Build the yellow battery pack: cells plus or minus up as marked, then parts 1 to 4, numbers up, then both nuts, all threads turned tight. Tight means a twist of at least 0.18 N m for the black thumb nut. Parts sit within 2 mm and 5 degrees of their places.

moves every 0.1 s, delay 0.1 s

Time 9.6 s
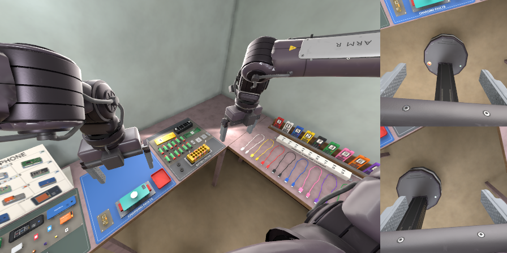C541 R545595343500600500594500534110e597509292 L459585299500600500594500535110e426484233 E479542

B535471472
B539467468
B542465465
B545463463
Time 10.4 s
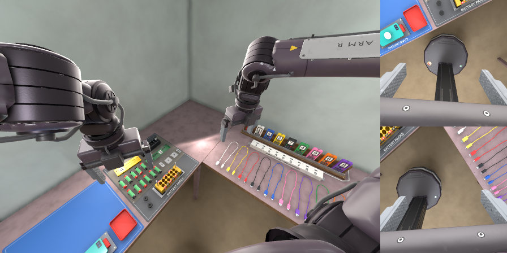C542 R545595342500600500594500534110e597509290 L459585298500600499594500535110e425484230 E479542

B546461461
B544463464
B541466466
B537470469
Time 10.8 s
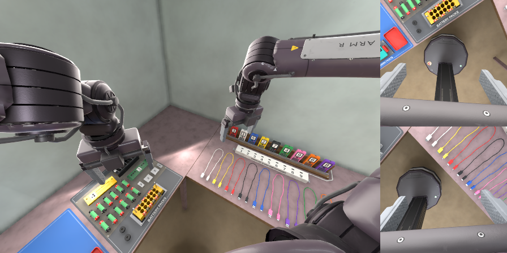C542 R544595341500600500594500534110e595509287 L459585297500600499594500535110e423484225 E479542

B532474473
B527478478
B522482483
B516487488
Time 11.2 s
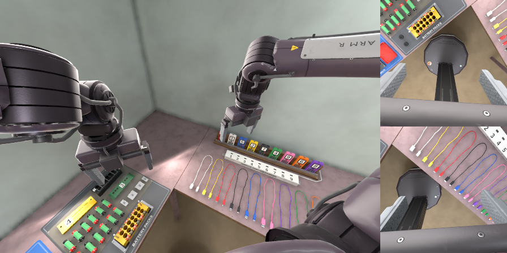C542 R544595341500600500594500534110e596509288 L459585297500600499594500535110e423484226 E479542

B509493492
hold
hold
hold
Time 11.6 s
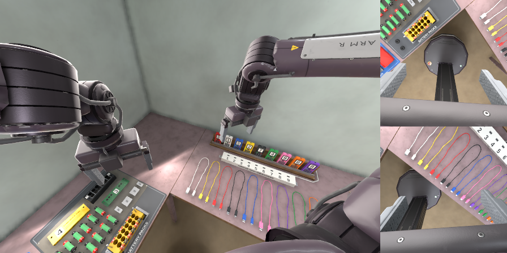C542 R544595341500600500594500534110e597509289 L458585297500600499594500535110e424484228 E479542

hold
hold
hold
hold
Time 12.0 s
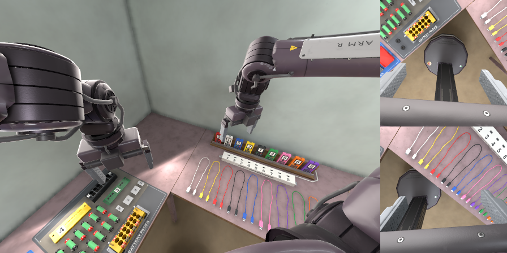C541 R545595342500600500594500534110e597509291 L459585298500600500594500535110e425484231 E479542

hold
hold
hold
R499499498 E504501
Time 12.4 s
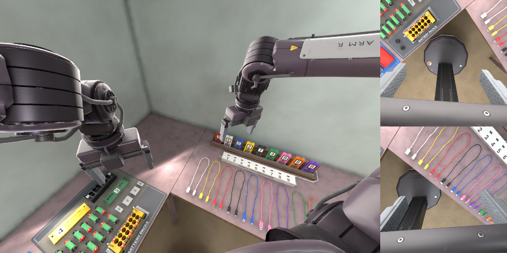C541 R544595342500600500594500534110e597509290 L459585297500600499594500535110e425484230 E479542

E524507
E555517
E588527
E610535
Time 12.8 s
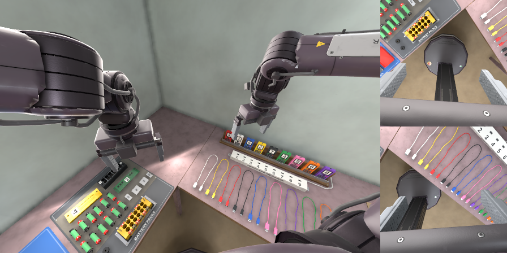C545 R565594332500600500599500516110e607508271 L473584305500600499599500516110e426483245 E491545

E616536
E603532
E574523
hold
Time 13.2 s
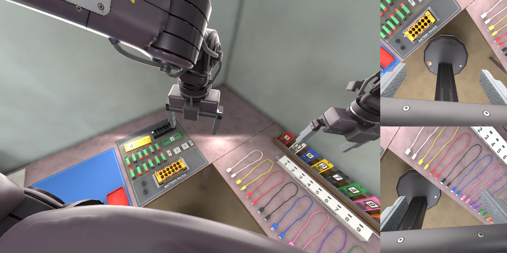C552 R601591298500600500597500474110e615505225 L506581311500600500597500474110e439480276 E515553

hold
hold
hold
hold
hold
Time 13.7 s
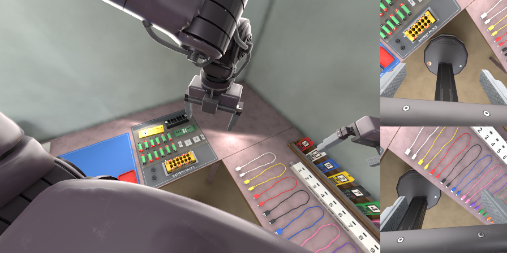C554 R607591288500600500594500465110e613505215 L514580311500600500594500465110e444480282 E520554

hold
L499500499
L500501500500498500500
L501503500500496499500
L503505501500493498500
L505507502500489497500
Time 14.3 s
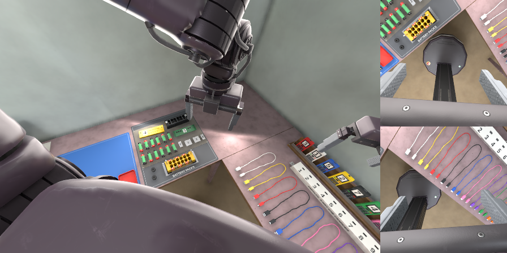C554 R607591288500600500594500465110e613505215 L515582311500600500595499469110e444480284 E520554

L507509503499486496500e501509520
L509511503499484496500e501512524
L510514504499481496500e502513525
L511515505498477495500e502515526
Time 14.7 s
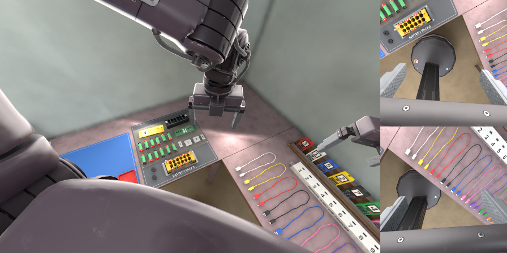C554 R607591288500600500594500465110e613505215 L518585312505600499599495488110e444483290 E520554

L512517506498474494500e501518528
L511519506497471494500e501522529
L511520507496469494500e500525530
L510521508496466494500e499528531
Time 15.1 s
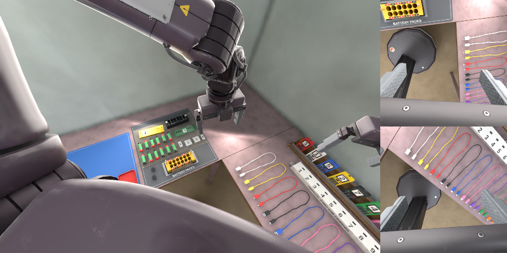C554 R607591288500600500594500465110e613505215 L525594315514599499593487534110e445494305 E520554

L509523509495463494500e499531530
L507525510494461494500e498534529
L504527511493460495500e496538528
L501528512493458495500e495540525
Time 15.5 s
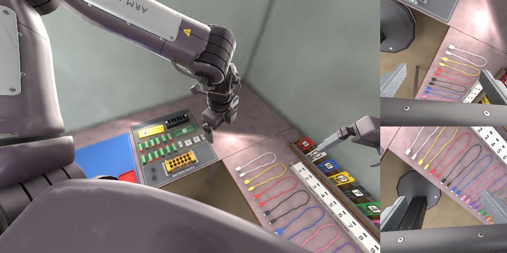C554 R607591288500600500594500465110e613505215 L529604319522598501565485575110e444505315 E520554

L498530513493456495500e494542522
L494532512493456496500e493543519
L489533512492456497500e493543515
L485534512493455498500e491544512
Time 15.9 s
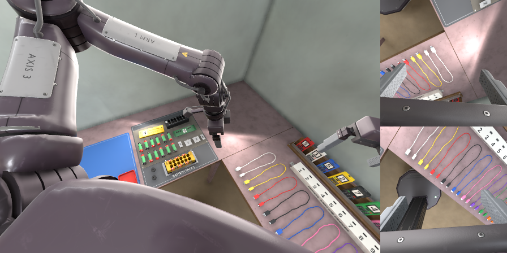C554 R607591288500600500594500465110e613505214 L529618325526596506503493600110e441523325 E520554

L481535511494455498500e489545509
L478535509494456499500e489542505
L474535508495458499500e488540502
L471535506497459500500e487540500
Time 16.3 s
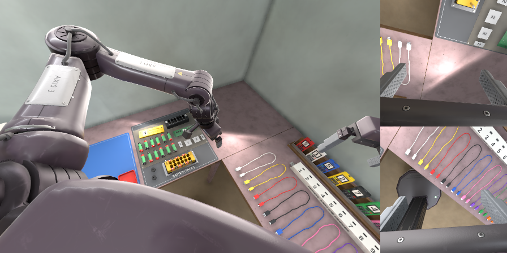C554 R607590288500600500594500465110e613504214 L520634331521597513433504574110e435546329 E520554

L469534505498461501500e490537497
L467533502498464501500e489535494
L467529501499466501500e488529493
L467527499500469502500e490528492
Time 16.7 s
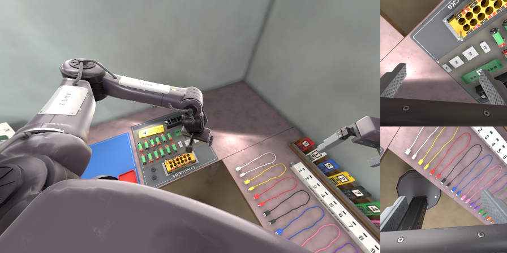C554 R607591288500600500594500465110e614505214 L508649333511598518405505531110e430559327 E520554

L469524498501472502500e491525492
L470522497502475502500e492520492
L472519496502479502500e493517492
L476515496502482502500e494515493
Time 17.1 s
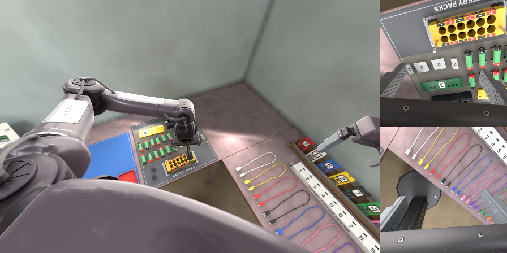C554 R607591288500600500594500465110e614505214 L495660333499598522401502487110e425569324 E520554

L479512496502485502500e495512494
L483509497502489502500e496509495
L488506497501492501500e498507496
L493504497501495500500
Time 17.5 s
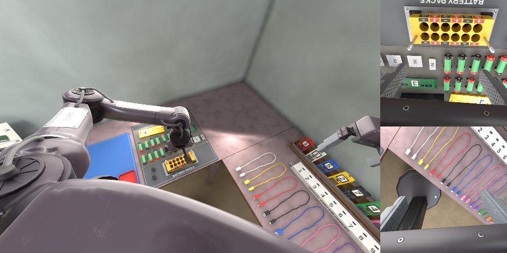C554 R608591288500600500594500465110e614505214 L485666331491597524407500463110e422575320 E520554

hold
L499500499
hold
hold
L499499499
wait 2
L499499498
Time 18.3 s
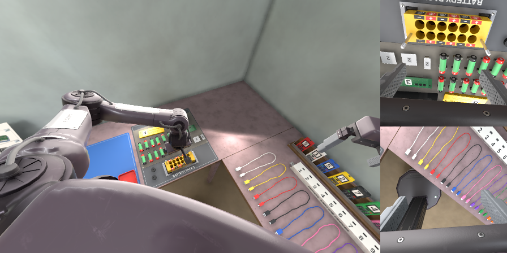C554 R607591288500600500594500465110e614505214 L484667331490597524408500460110e421576320 E520554

hold
L499499499
hold
L499499500500500500493
L497505503
L494514509e501499500
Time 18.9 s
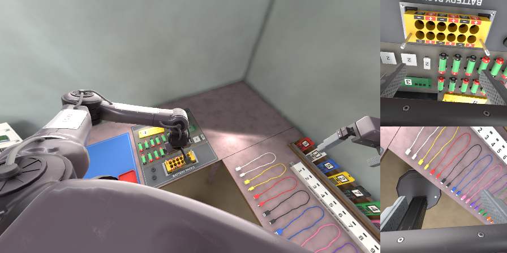C554 R607591288500600500594500465110e614505214 L484667331490597524408500460110e421576320 E520554

L490525516500499501500
L488533523
L489536521500499500493
L492535515
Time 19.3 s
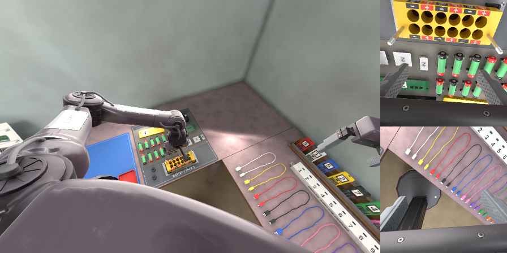C554 R607591288500600500594500465110e614505214 L479680339488597523409499459097e421578319 E520554

L495528507500500499493
L498518502
L499509500500500500493
hold
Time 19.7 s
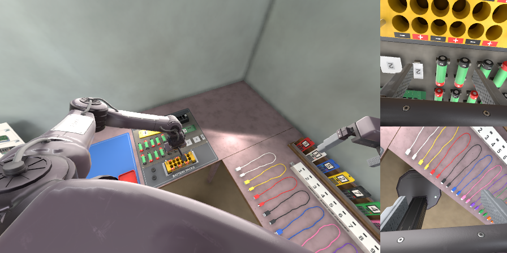C554 R607591288500600500594500465110e614505214 L478690342489597523409499459089e423581318 E520554

L500500499500501500493
hold
L499499499500500500493
hold
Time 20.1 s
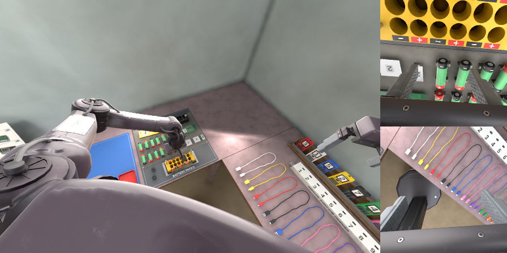C554 R607591288500600500594500465110e614505214 L478691343489597523409499460069e423582318 E520554

L499499499500500499493
hold
L499499499501500500493
hold
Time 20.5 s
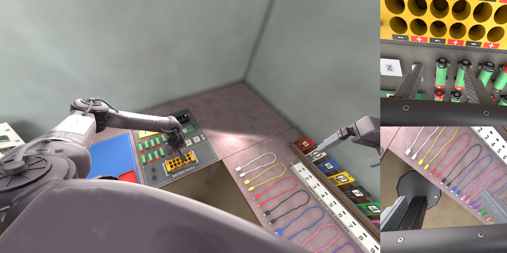C554 R607591288500600500594500465110e614505214 L478691343489597523409500459061e422582318 E520554

L500500499500500500493
hold
L500499499500500500493
hold
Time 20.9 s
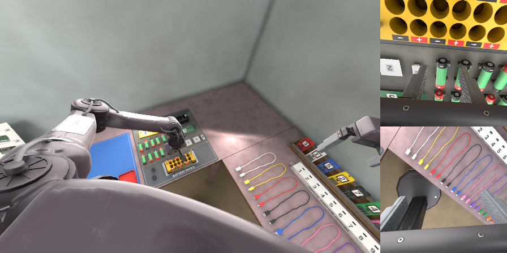C554 R607591288500600500594500465110e614505214 L478691343489597523409500459047e423582318 E520554

L499499500500500500493
L499500500
L500505499500500500495
L500512499
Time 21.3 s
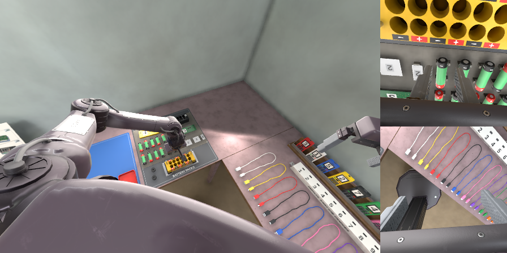C554 R607591288500600500594500465110e614505214 L478691343489597523409499459033e423582318 E520554

L499515500
L500514500
L500509499501500499500
L499503499
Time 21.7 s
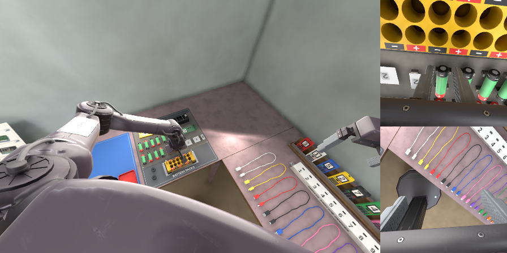C554 R607591288500600500594500465110e614505214 L478697343489597523409499459028e425584317 E520554

hold
hold
L500499499500500500493
hold
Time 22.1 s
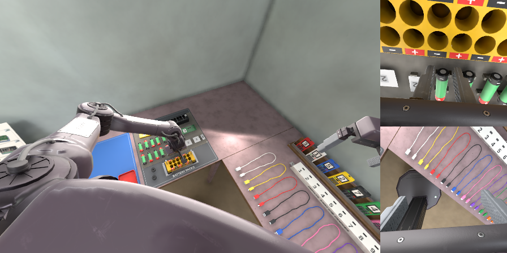C554 R607591288500600500594500465110e614505214 L478698343490597524409500459028e425585317 E520554

hold
hold
L499499500500500500493
hold
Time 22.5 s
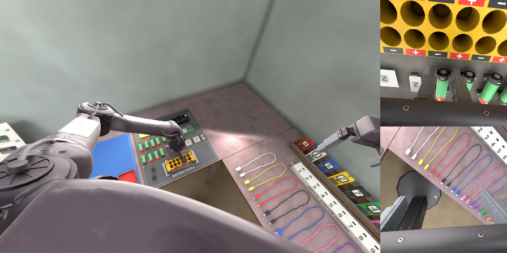C554 R607591288500600500594500465110e614505214 L478698343489597524409500459017e425585317 E520554

L499500499500500500493
hold
L499499499
L499491499
L500480499500500499500
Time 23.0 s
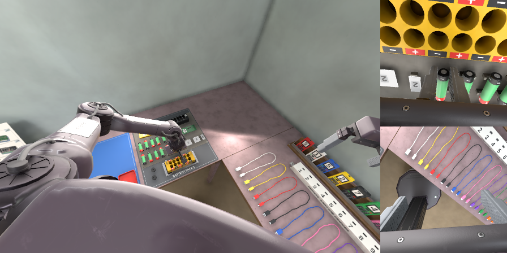C554 R607591288500600500594500465110e614505214 L478697343489597523409500459017e425585317 E520554

L502471498500495494500e484485501
L504466497500487486500e472482496
L505473496500481480500
L506484495500479476500
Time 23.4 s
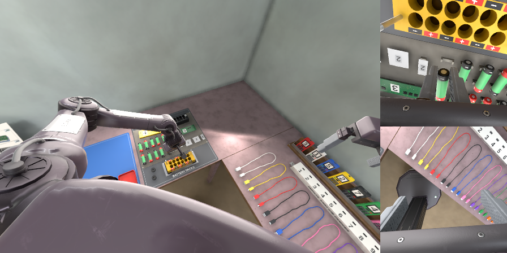C554 R607591288500600500594500465110e614505214 L480684342504597523419516444017e412577315 E520554

L507491495500478475500
L508492496500477474500
L509492495500477474500
L509492494500477474500
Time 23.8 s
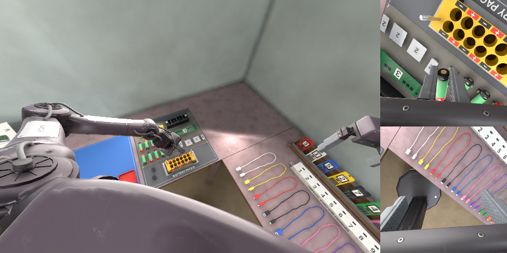C554 R608591288500600500594500465110e614505214 L484680340532591528454541421017e399575305 E520554

L509492495500477474500
L509492495500477474500
L509492495501476474500
L508492494501476475500
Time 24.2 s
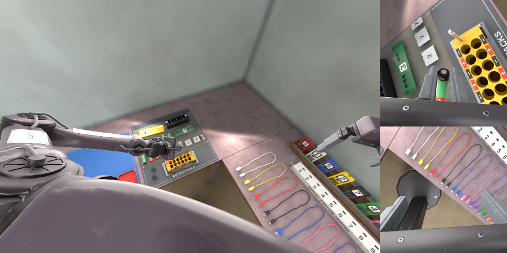C554 R608591288500600500594500465110e614505215 L488677338550576541497549413017e394576299 E520554

L508492494500477475500
L508491495500477474500e507522492
L508491495501477474500e512527492
L508491495501476475500
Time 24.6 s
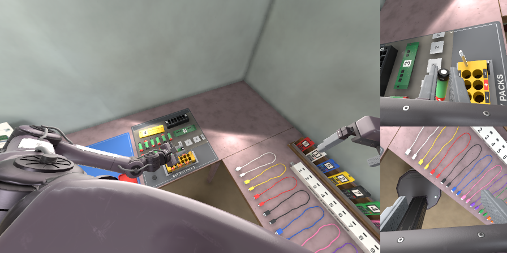C554 R608591288500600500594500465110e614505215 L491673336558555560545540420017e394583294 E520554

L509491495501476475500
L509491495501477475500
L508495496500478476500
L507500497500480479500
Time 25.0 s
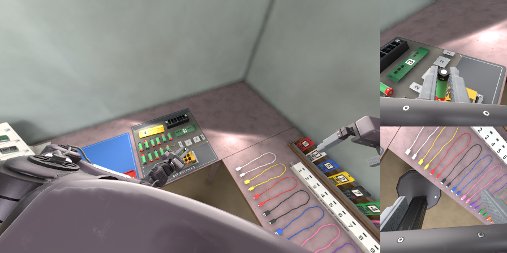C554 R608591288500600500594500465110e614505215 L495670334550534580581515443017e401599287 E520554

L506506498501487486500
L505511499501495494500
L502509500500499499500
L500504500
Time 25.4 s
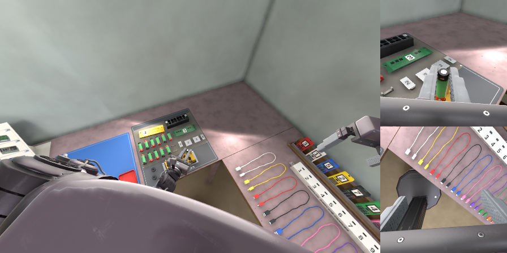C554 R608591288500600500594500465110e614505215 L497674334542526587590500457017e411610281 E520554

hold
L499499499500500500500
hold
L499501500500500499500
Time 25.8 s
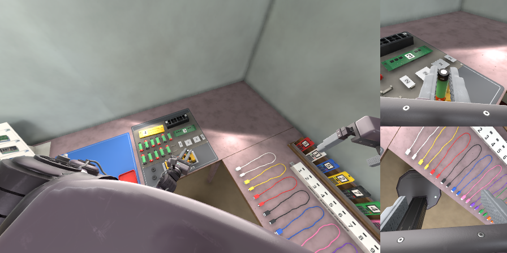C554 R608591288500600500594500465110e614505215 L498674334541526587590500457017e412610280 E520554

L499505501
L499510500500500499500
L499514499e509506500
L500515499
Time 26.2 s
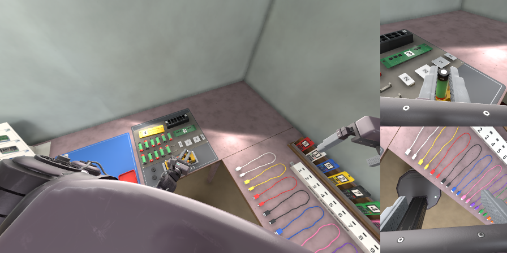C554 R608591288500600500594500465110e614505215 L498679334542526587590499457017e414612280 E520554

L500514500
L499510499
hold
L499500499
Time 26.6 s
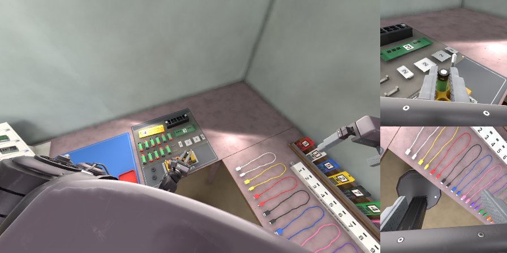C554 R608591288500600500594500465110e614505215 L497683334542526587590499457017e416613279 E520554

hold
L499499499500500500510
L500499499500500500504
hold
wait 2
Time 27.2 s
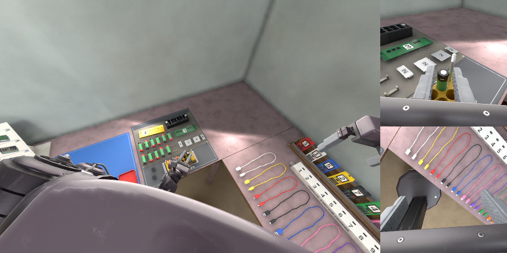C554 R608591288500600500594500465110e614505215 L498683334542526587590499457024e416613279 E520554

hold
hold
L498491498
L498480497
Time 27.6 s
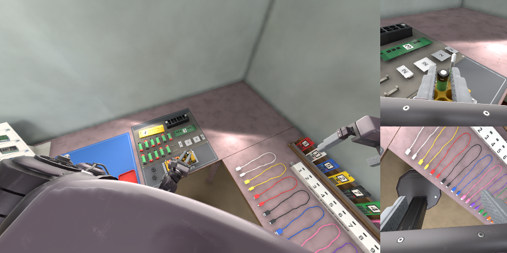C554 R608591288500600500594500465110e614505215 L498681334542526587590499457021e415613279 E520554

L495477498500505505500
L491478499500512513500
L487487500500518520500
L486499501500522523500e471460524
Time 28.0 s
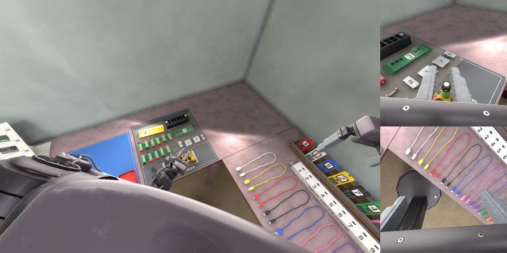C554 R608591288500600500594500465110e614505215 L494673334550535580581514443021e403602286 E520554

L486505502501524525500
L486506503501524526500
L487505502500524526500
L487505501500524525500
